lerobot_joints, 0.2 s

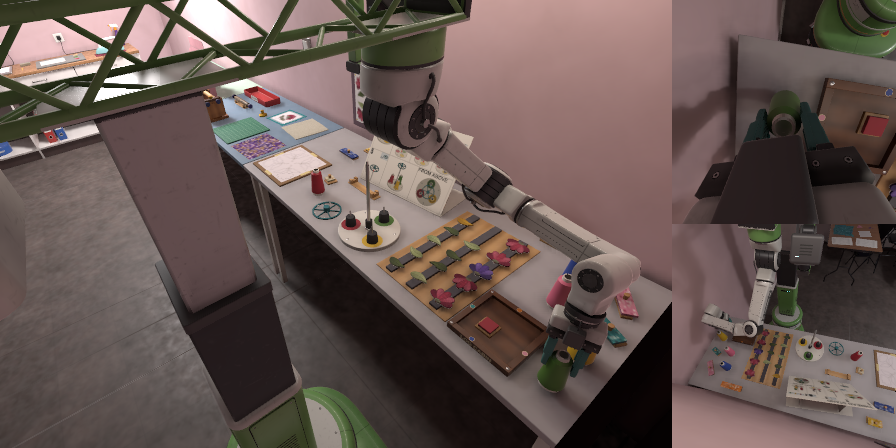R joints 0 47 96 94 -60 -82 64, 465 -377 85, -24 -8 -97, -33 94 1, 45. Torso joints 596. Base. Camera -143 -501 851, 41 67 -61, 82 -57 -8
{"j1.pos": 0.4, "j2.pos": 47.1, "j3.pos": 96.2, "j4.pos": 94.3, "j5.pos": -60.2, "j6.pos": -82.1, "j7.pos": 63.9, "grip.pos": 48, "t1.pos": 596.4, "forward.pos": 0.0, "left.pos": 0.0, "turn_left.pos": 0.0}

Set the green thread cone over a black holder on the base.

{"j1.pos": -0.3, "j2.pos": 49.4, "j3.pos": 94.1, "j4.pos": 99.5, "j5.pos": -62.4, "j6.pos": -86.2, "j7.pos": 61.0, "grip.pos": 42, "t1.pos": 596.5, "forward.pos": -0.1, "left.pos": 0.1, "turn_left.pos": 0.0}
